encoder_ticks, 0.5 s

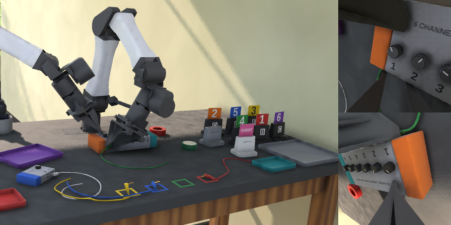R joints 74 41 77 25 84 -101, 247 265 51, 6 61 -79, -2 -79 -61, 0. L joints -12 14 116 56 61 -8, 314 274 29, 0 -49 -87, -9 87 -49, 22. Camera 1516 -207 434, -85 47 -22, 47 88 8
2891,2515,2922,2333,3003,895,0,1915,2211,3365,2688,2744,1955,22

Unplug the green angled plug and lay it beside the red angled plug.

2891,2515,2922,2333,3002,895,0,1918,2209,3373,2675,2749,1958,5
